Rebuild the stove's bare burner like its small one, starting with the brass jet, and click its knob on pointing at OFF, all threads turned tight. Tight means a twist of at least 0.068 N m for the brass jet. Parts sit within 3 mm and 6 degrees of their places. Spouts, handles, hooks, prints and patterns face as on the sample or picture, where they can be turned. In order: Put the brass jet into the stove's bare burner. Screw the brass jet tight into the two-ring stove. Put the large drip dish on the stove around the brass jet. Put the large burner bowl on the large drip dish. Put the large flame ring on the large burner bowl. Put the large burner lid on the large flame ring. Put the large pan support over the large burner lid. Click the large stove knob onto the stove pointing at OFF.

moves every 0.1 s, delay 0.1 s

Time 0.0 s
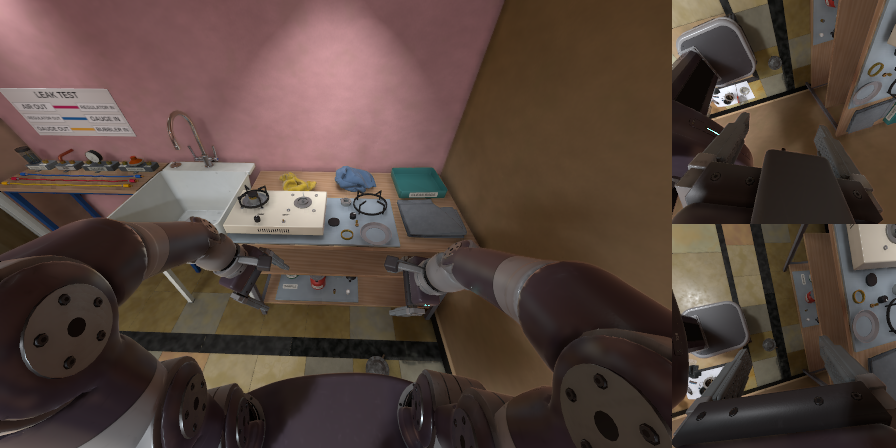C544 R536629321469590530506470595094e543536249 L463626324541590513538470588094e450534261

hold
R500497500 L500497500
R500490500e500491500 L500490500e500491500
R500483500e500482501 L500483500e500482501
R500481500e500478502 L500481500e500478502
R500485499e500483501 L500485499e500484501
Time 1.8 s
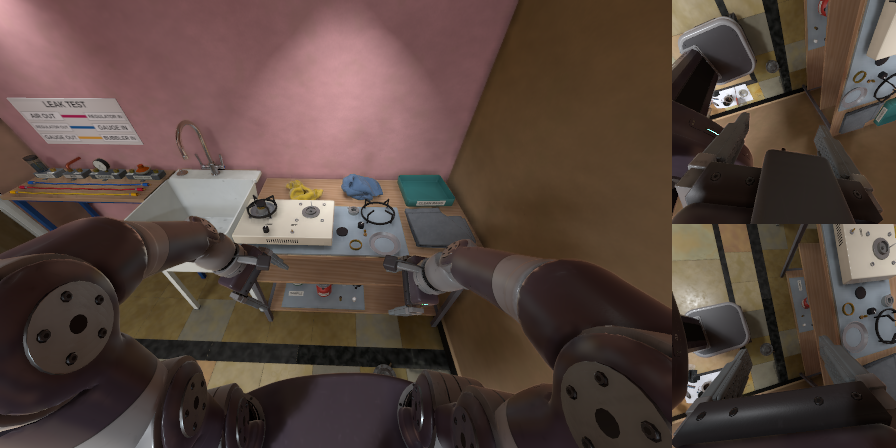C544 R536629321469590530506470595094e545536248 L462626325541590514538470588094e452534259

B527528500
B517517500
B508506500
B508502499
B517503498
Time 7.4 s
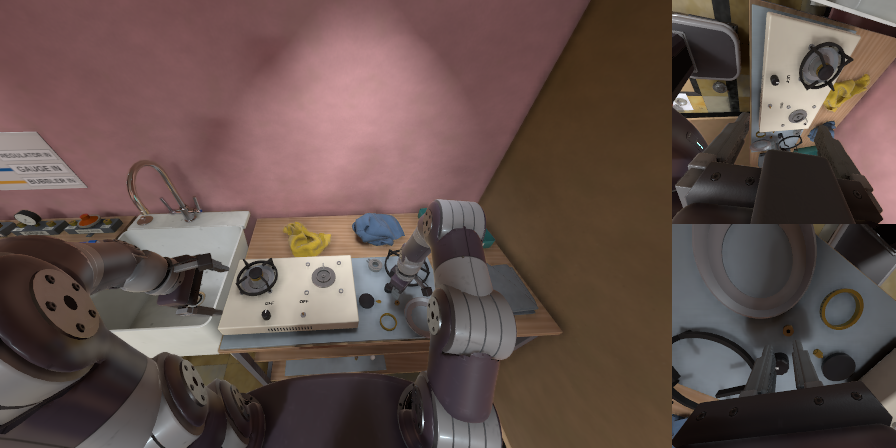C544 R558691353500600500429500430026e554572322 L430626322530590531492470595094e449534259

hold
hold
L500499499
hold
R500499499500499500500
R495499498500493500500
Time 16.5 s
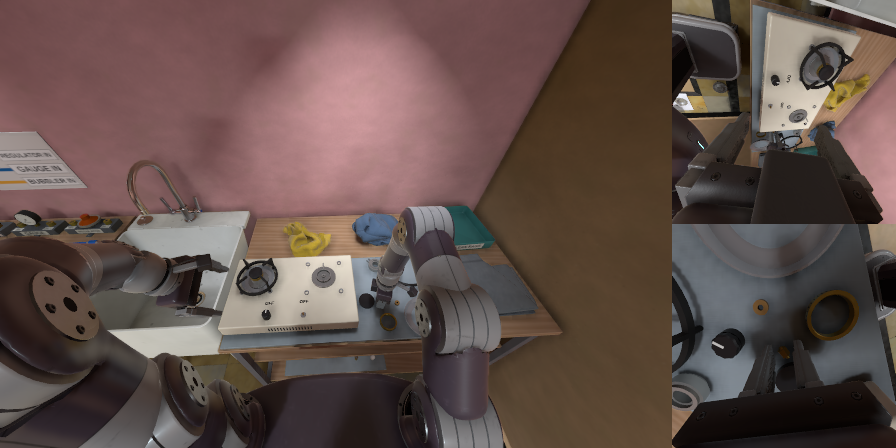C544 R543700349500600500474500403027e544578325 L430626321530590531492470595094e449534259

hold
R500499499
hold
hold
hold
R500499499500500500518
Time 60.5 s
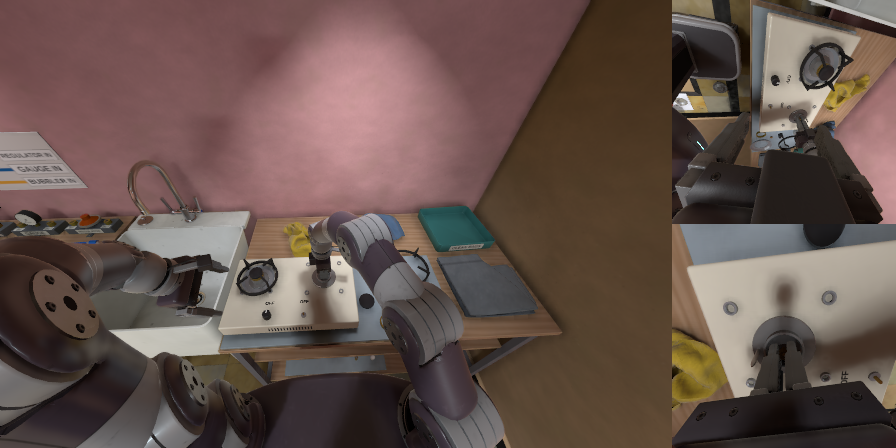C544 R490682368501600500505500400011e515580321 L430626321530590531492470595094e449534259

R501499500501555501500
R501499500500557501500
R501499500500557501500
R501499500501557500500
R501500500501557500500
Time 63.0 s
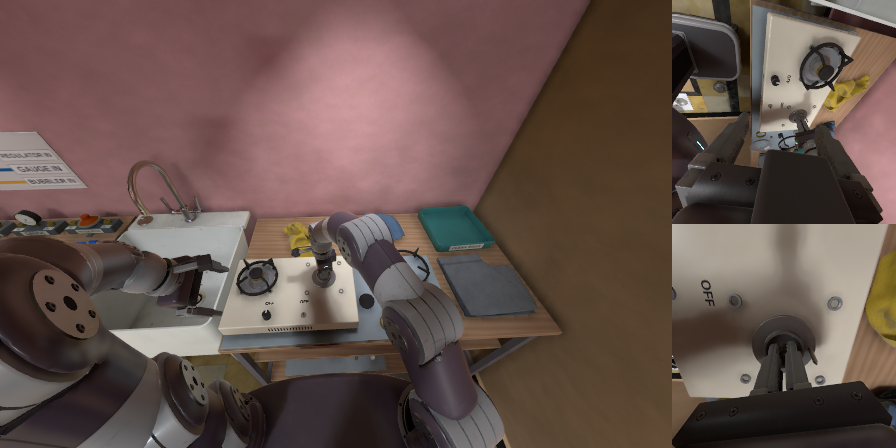C544 R490682368501600499475501597011e514581321 L430626321530590531492470595094e449534259

hold
hold
hold
R501499499500500500512
hold
hold
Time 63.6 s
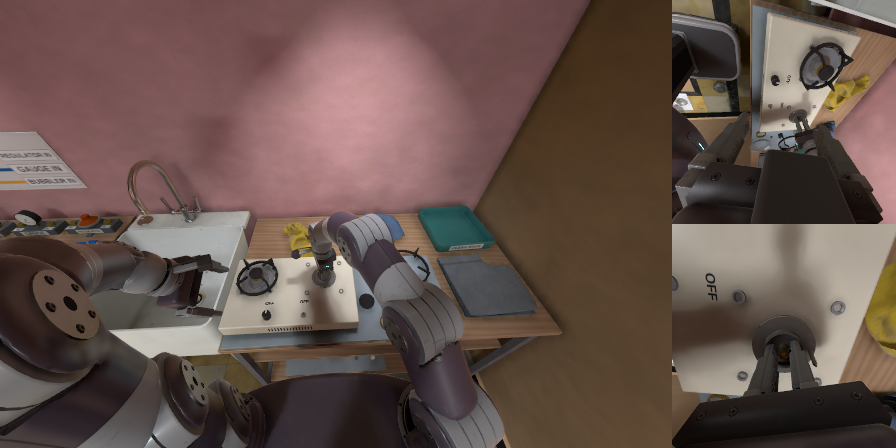C544 R490682368501600499467501594022e515580321 L430626321530590531492470595094e449534259

hold
R506491496501501501500
R514483491502502503497
R530485480503505507500
R545494470504508510500
R553502465505510512500
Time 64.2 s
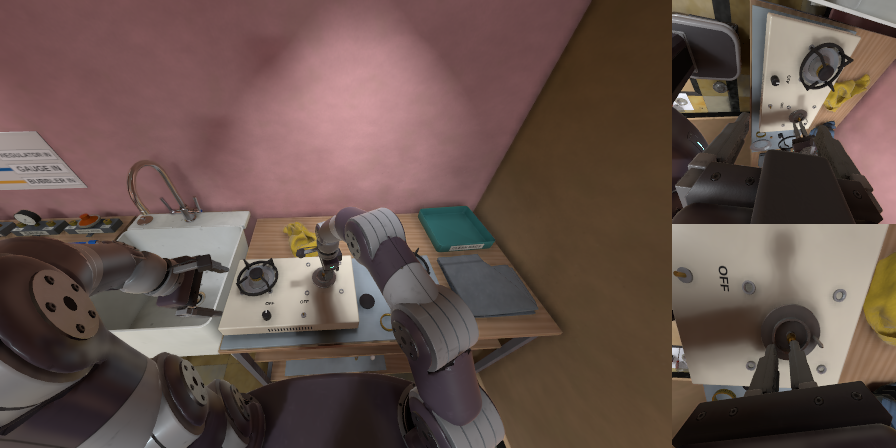C544 R496677364496600502471497596019e520572316 L430626321530590531492470595094e449534259

R556507464506511513500
R557509465507512512500
R557508466509512510496
R552508468510511508500
R545507472510510506500e526513455 Le500500499
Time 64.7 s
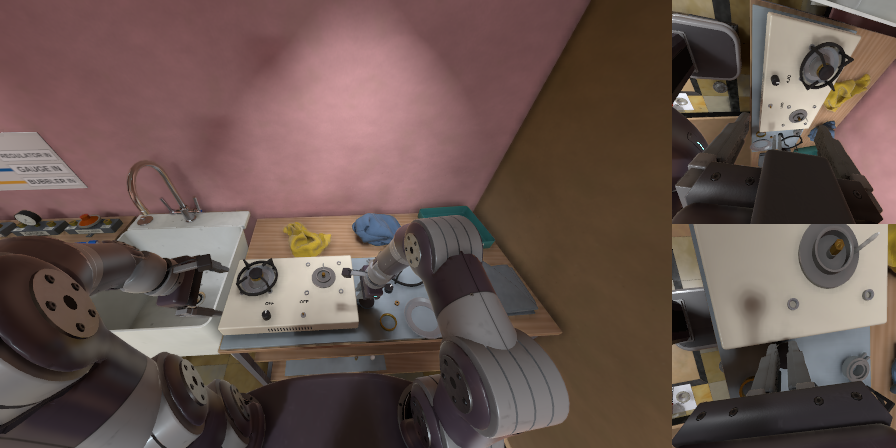C544 R524680345475595518494480598015e542565300 L430626321530590531492470595094e449534259

R540507475510510505500e521506474
R539506478511509502500e519501486
R539506481512509500500e521500492
R541506480514510497497e524504495
R551506476517511491500e527507491
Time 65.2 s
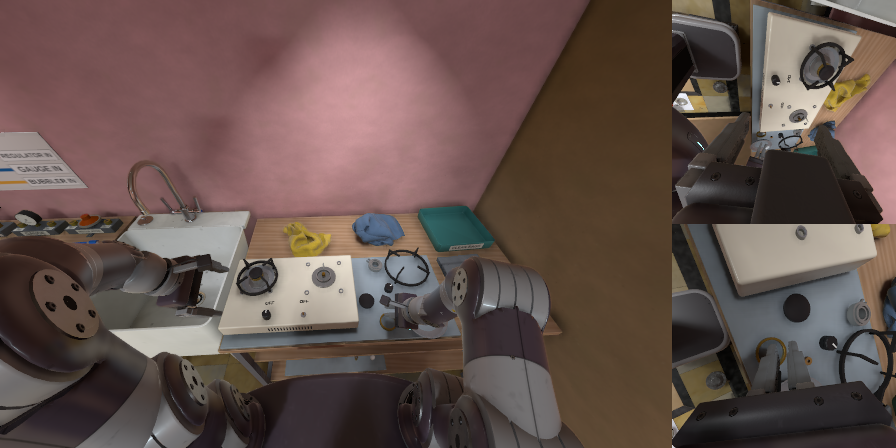C544 R547684332473587542513460591015e555569286 L430626321530590531492470595094e449534259

R559507472517511484500e532513486
R557510470511510481500e530515487
R549512473504508481500e527514490
R534513482500505487500e522513498
R520512491499503492503e517511502
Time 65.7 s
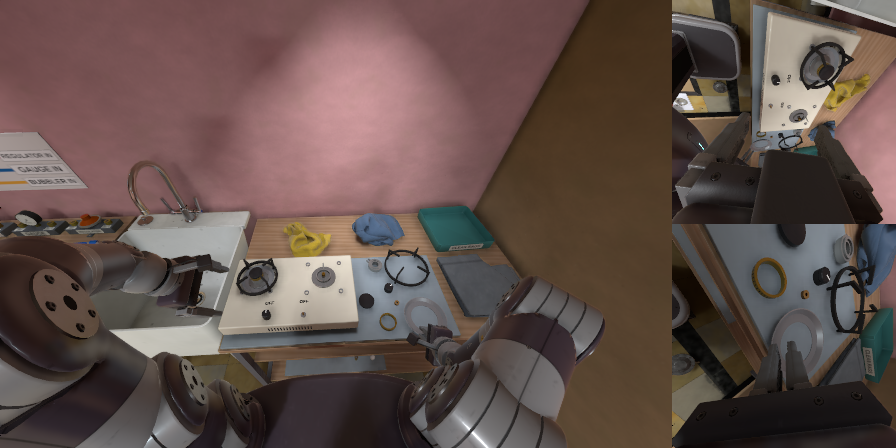C544 R573689318502578562514438577012e570575280 L430626322530590531492470595094e448534260

R510507497e508506503
R504501500500501499496e502501502
Re500499501
hold
hold
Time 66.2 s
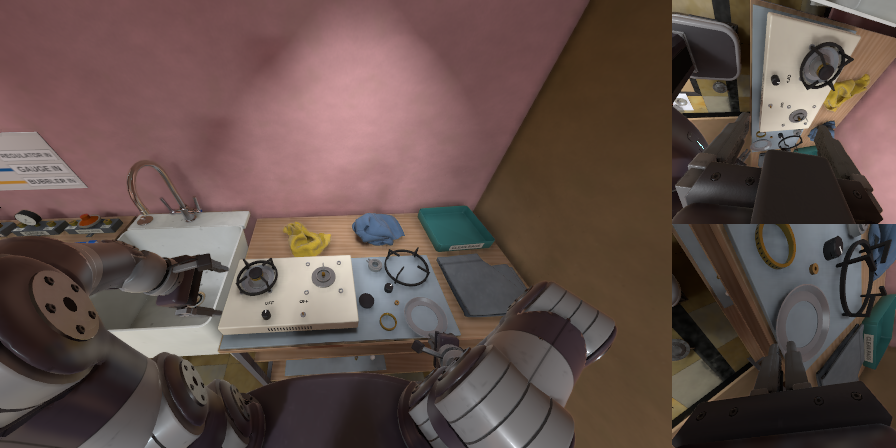C544 R578692315509579561513438578011e575578280 L430626322530590531492470595094e449534259

R500500500
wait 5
R499499500
hold
hold
R500501501
R499507502
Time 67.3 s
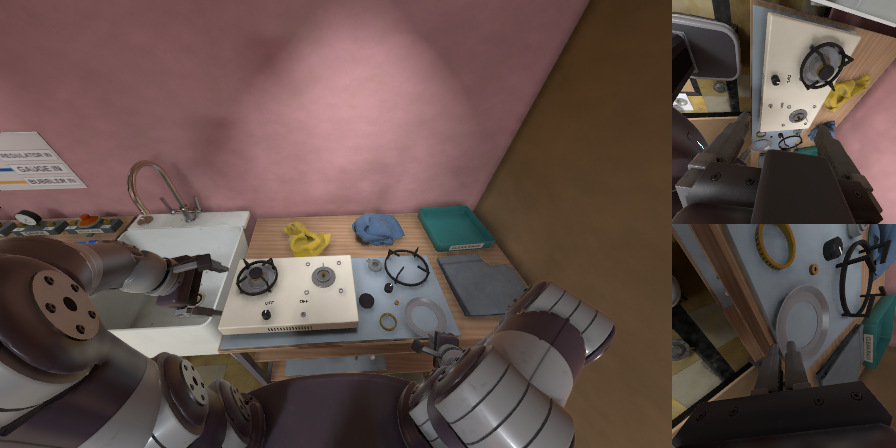C544 R578692315509578561513438577011e575578280 L430626322530590531492470595094e449534259

R498513503e509513512
R499515505e512516517
R501514507e510515517
R501510507 Le499498501
R500506506
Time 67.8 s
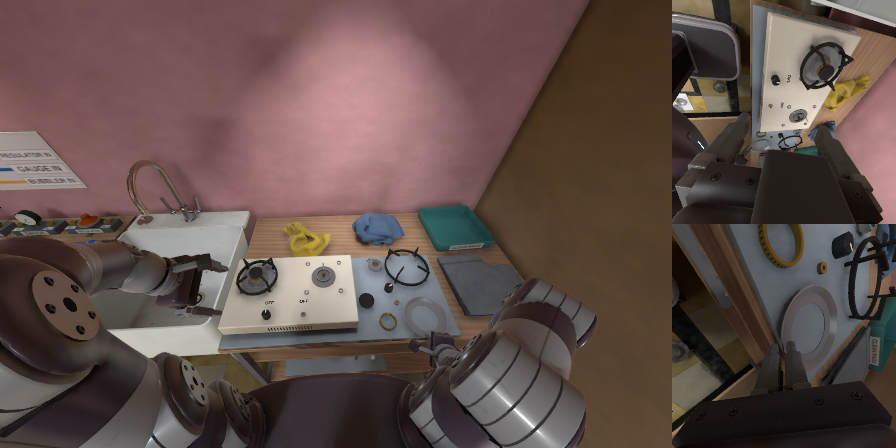C544 R578698317509579561513438578011e579584286 L429625321530590531492470595094e449534259

R500502504500500499500
hold
hold
hold
R500500499500500500497
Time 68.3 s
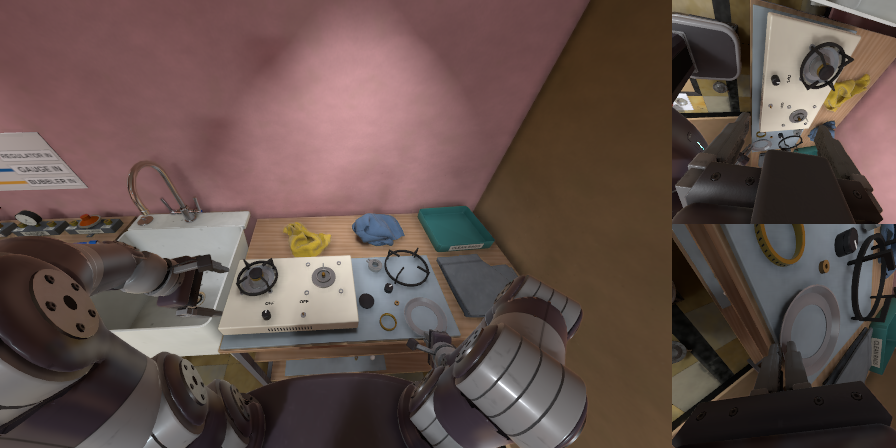C544 R578700319510579561512438578011e579587289 L430626321530590531492470595094e448534260

hold
hold
R499499499500500500497
hold
hold
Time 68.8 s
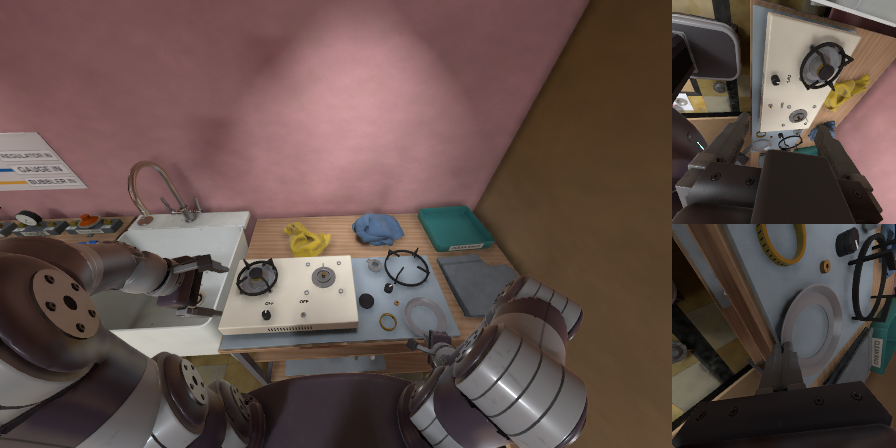C544 R578701319510579561512438578004e579587289 L430626321530590531492470595094e448534259

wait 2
R499488501500499500506
R495476503499497500500
R484466510497492499500
R472461517495486499500
R462461523494481499500
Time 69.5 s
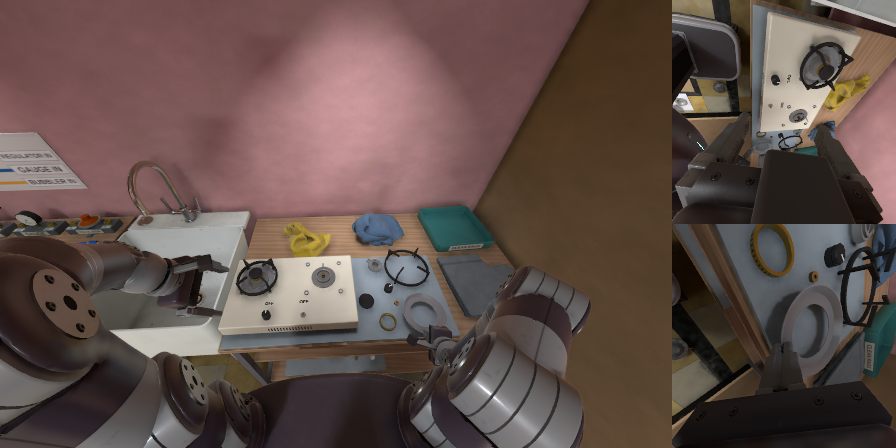C544 R575692321507580559508440580004e573577289 L429626322530590531492470595094e448534260

R455464527494477499500e467461509 Le500501500
R451468530495474500500
R449471531496473501500
R447472532497472502500
R445473532498471503500
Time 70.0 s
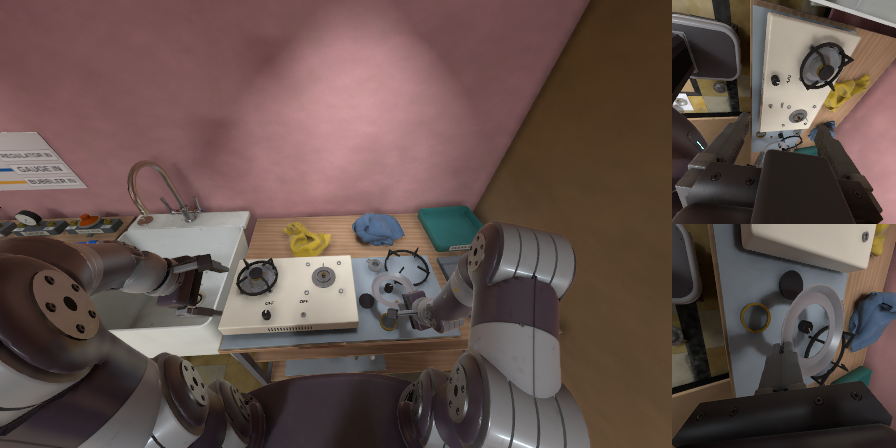C544 R552674335486586549472450582004e556556292 L430626321530590531492470595094e449534259

R446475532500470504500
R447478532502471504500
R448484532503472505500
R449490530504473506500
R453502527505475506500
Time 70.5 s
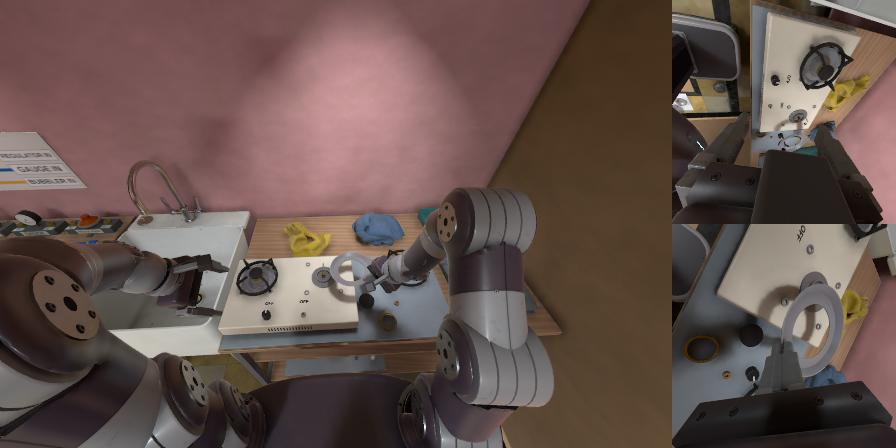C544 R524662352460585534437448557004e547550303 L430626321530590531492470595094e449534259

R459515524505479506500
R472528517504486505500
R485535509503492503500
R494531503502496502500
R498522500
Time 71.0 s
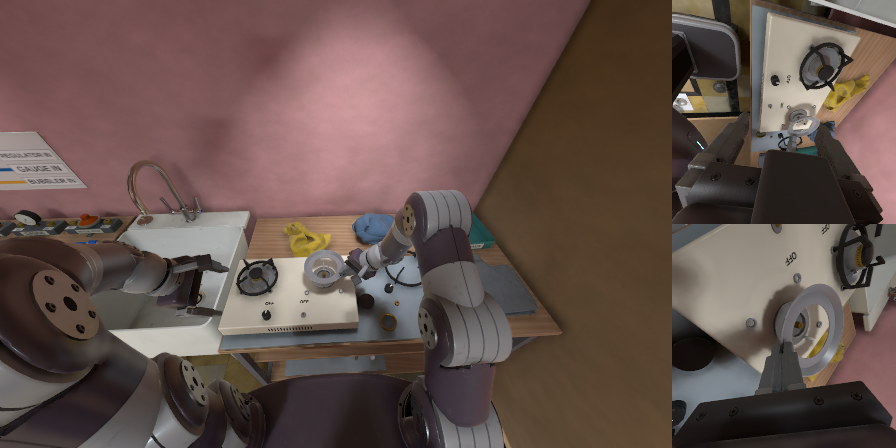C544 R506672363444580523427439531004e542564318 L430626321530590531492470595094e449534259

R500512499
hold
hold
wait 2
R501499499
hold
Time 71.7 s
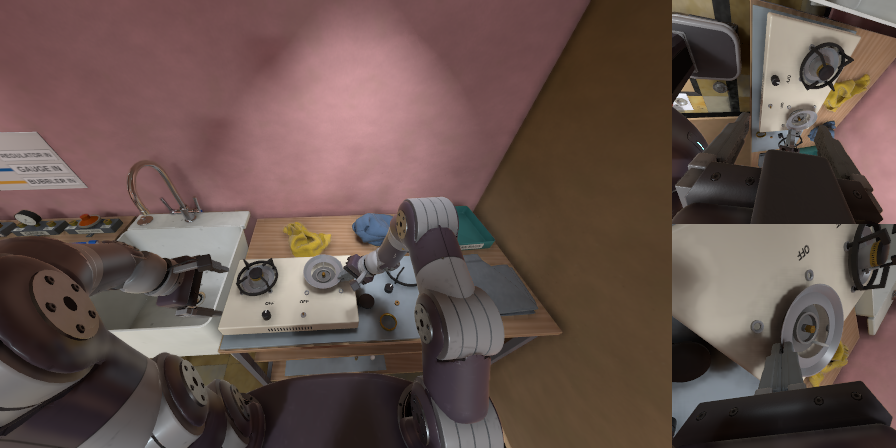C544 R506678363443579523427439530004e541570322 L430626321530590531492470595094e449534259

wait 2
R501499498
R501501497500500499500
R500502496
R500503496499500499500
R500503496499500499500
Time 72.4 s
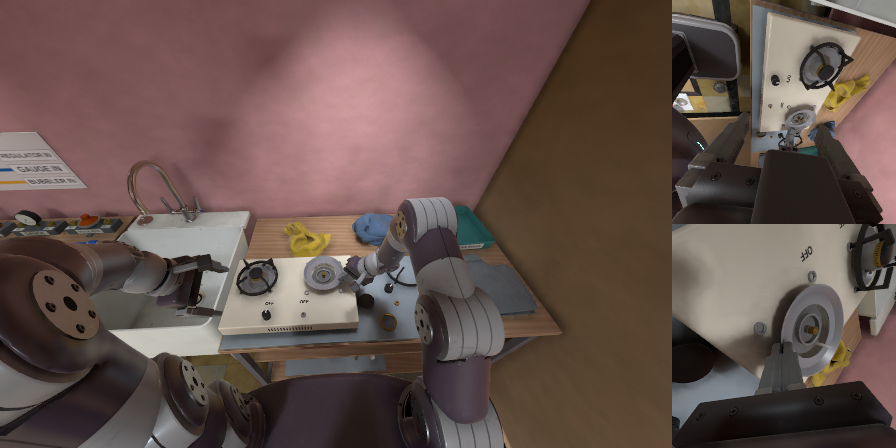C544 R506679362444580523426440530004e541570321 L430626321530590531492470595094e449534259

R500503496500500498500
R500503497
R500503498
R501504499
R501505499
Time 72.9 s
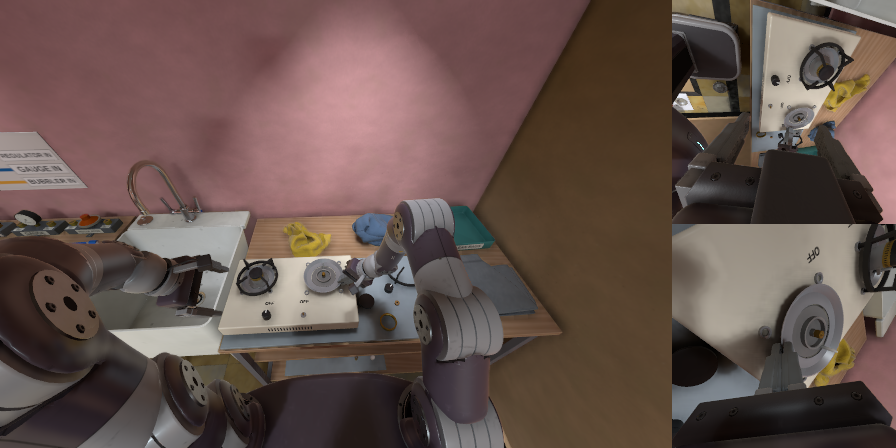C544 R505682361446581522425441531004e540571322 L430626321530590531492470595094e449534259

R501504499
hold
R500499499500500500500
R500499499
hold
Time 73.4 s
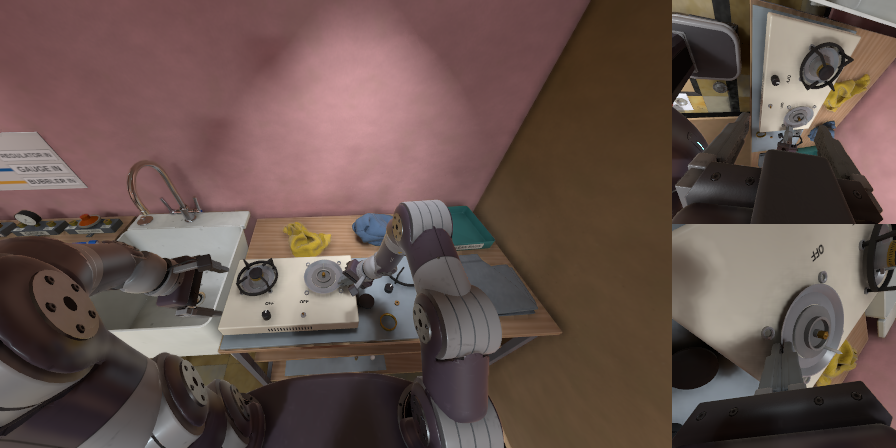C544 R506683361446581522425442531004e540572323 L430626321530590531492470595094e449534259

R500499499500500500510
R499498500500500500506
hold
hold
R500499499
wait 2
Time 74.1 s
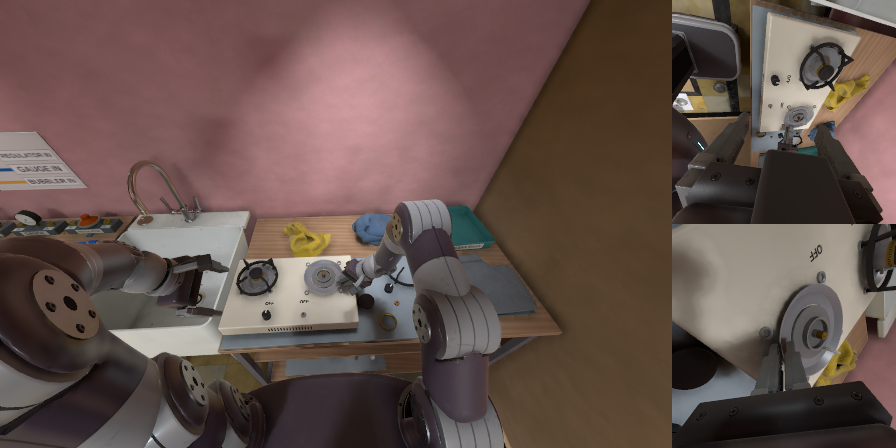C544 R505683361446581522425442531010e540572323 L430626321530590531492470595094e449534259

R504490497
R509482498499501500509
R515480506493509501500
R521485515486518502517
R527495524480525503500
R532504529477530503514
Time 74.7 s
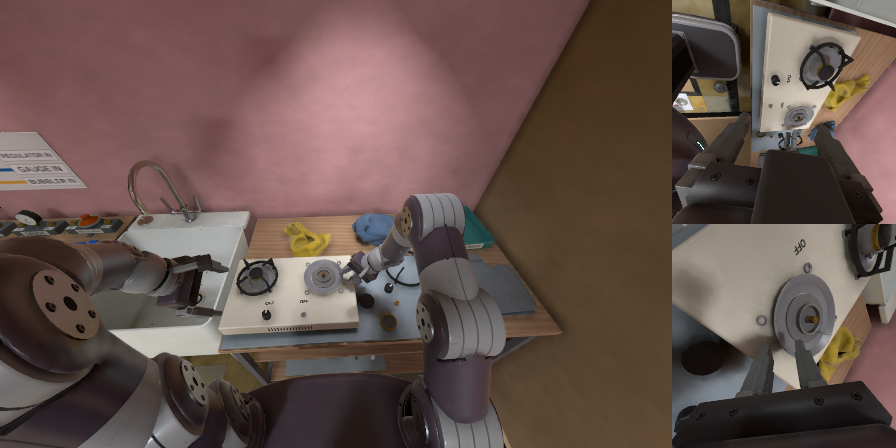C544 R511676364447583521431444546033e543566321 L430626321530590531492470595094e449534259

R534510530476533503500
R535511530476534502515
R535512530477535501500
R533513529478535500510
R529514526481531500500
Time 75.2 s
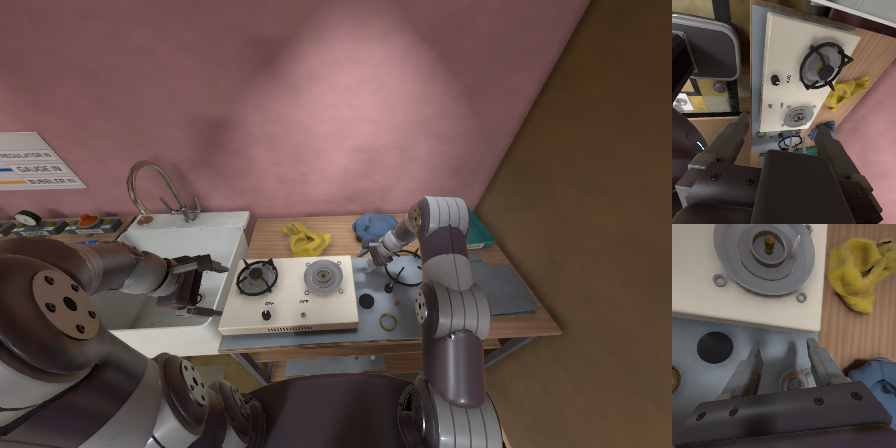C544 R529681380453588512476474594062e552576329 L430626321530590531492470595094e449534259

R525514522485527500503
R518513515490519499500
R510511508494512499500
R503507503
R500502500499502500500
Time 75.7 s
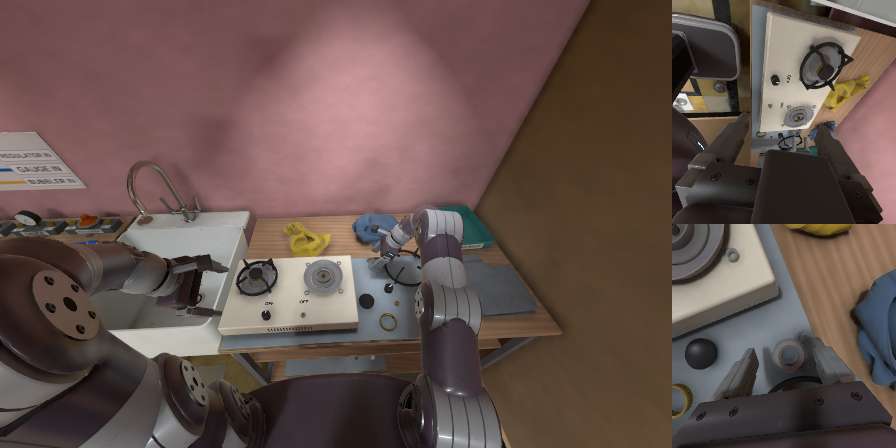C544 R540688390458591508517499599075e557589335 L430626321530590531492470595094e449534259

hold
hold
hold
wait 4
R498509501
R498519502
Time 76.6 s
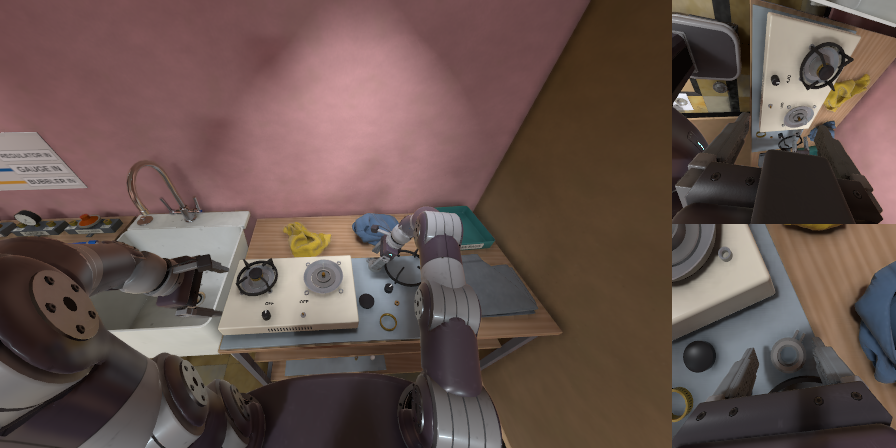C544 R541689391459591508519500598075e557590335 L430626321530590531492470595094e449534259

R499522501
R500518500501500500500
R500510499
hold
hold
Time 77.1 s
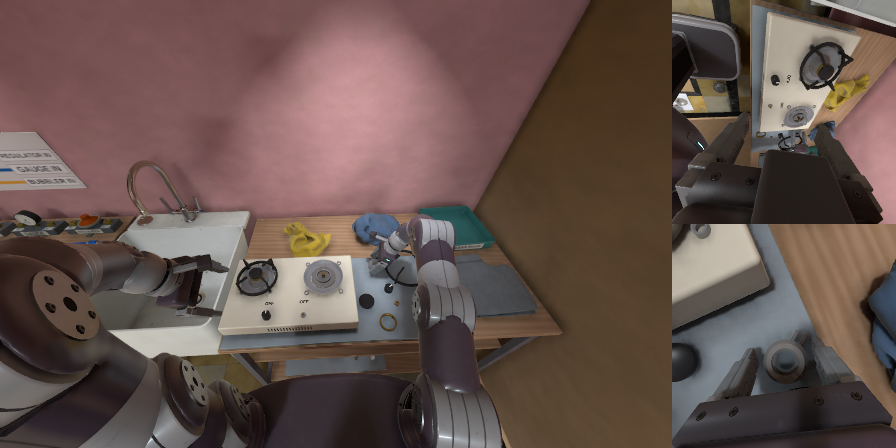C544 R540698391458591508519500598075e557598337 L430626321530590531492470595094e449534259

hold
R500499499500500500480
hold
hold
R500499499500500500496
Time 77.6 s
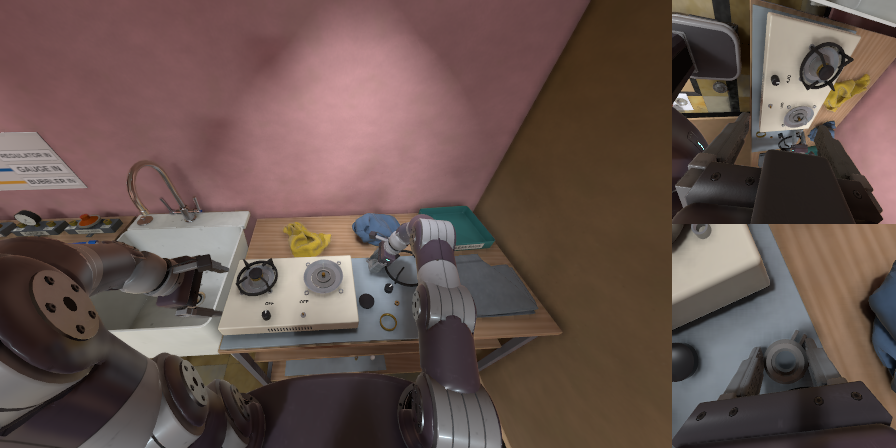C544 R540698391458591508519500598057e557598337 L430626321530590531492470595094e449534259

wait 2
R499487499
R497473498500501500500
R490460495500504500500
R480453491500507499500
R466454486500511499500
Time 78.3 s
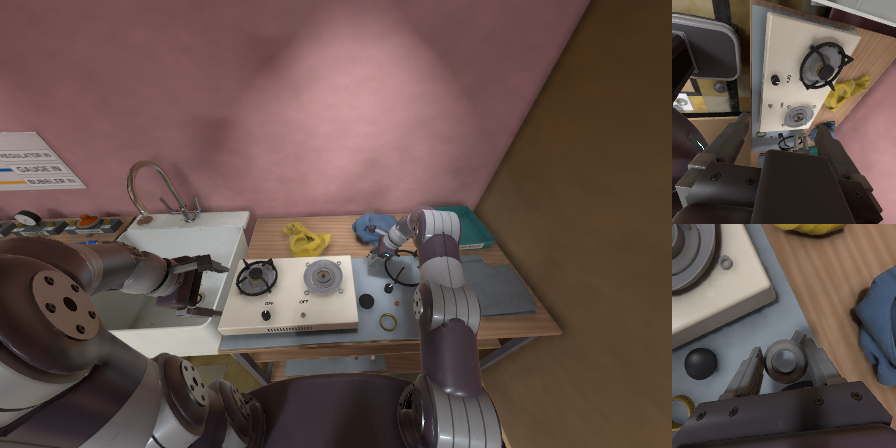C544 R537686390459591510523500597057e556589335 L430626321530590531492470595094e449534259

R454462481499515499500
R447473477499518500500
R443480476499520500500
R443485475500521500500
R444488475500520501500
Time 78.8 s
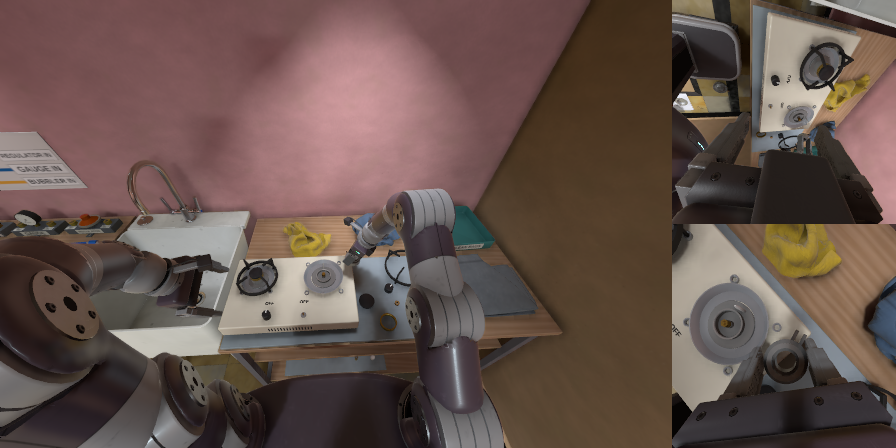C544 R511670380466592521552499585057e540567324 L430626321530590531492470595094e449534259

R449492477501518502500
R455495481501516502500
R469500486500511502500
R481504491500506501500
R492503496500503501500
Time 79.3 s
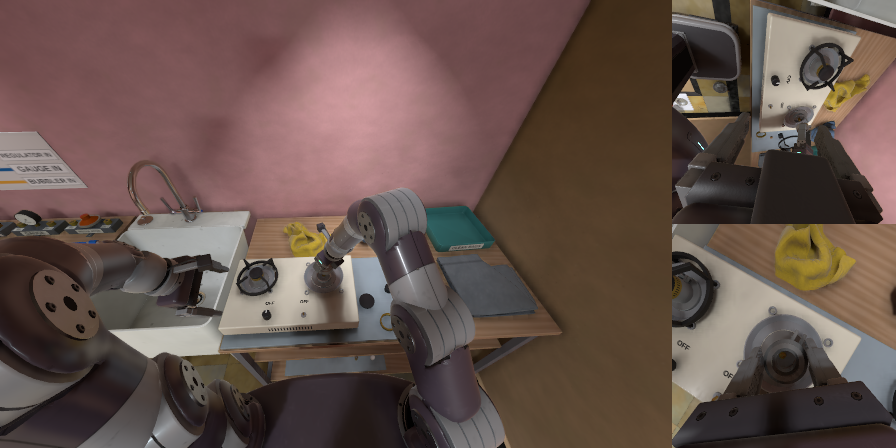C544 R489669371472591531574500567057e523561315 L430626321530590531492470595094e449534259

hold
hold
hold
R501499499
R501500499
R501502499500499500500
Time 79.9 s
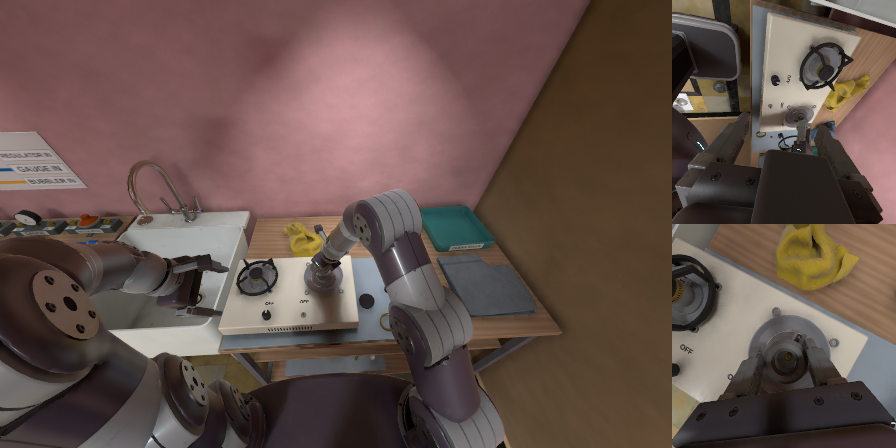C544 R487669370472591532575500566057e521561314 L430626321530590531492470595094e449534259

R502503499
R502504499500499500500
R501504500
R501504499
R501504499
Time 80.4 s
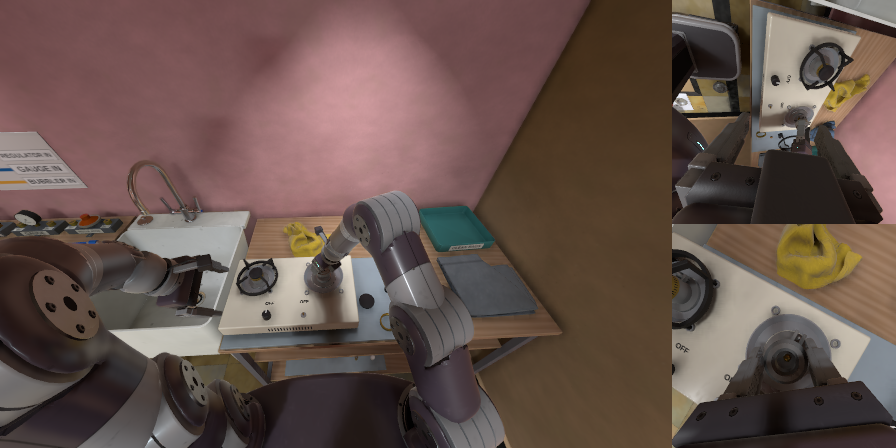C544 R487672370472591531574500567057e521563315 L430626321530590531492470595094e449534259

R501504499
R501505499
R501505499
R501505499
R501504499
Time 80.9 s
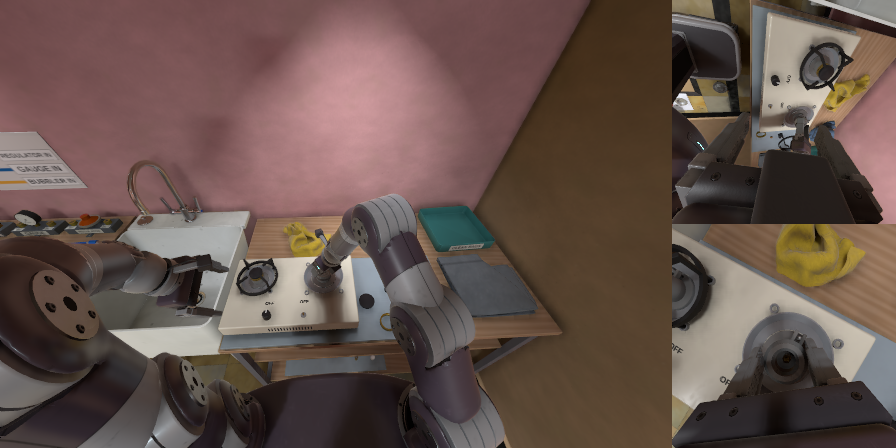C544 R487675370472591531574500567057e521565316 L430626321530590531492470595094e449534259

R501504498
R501504499
R501505499
R501505499
R501503499
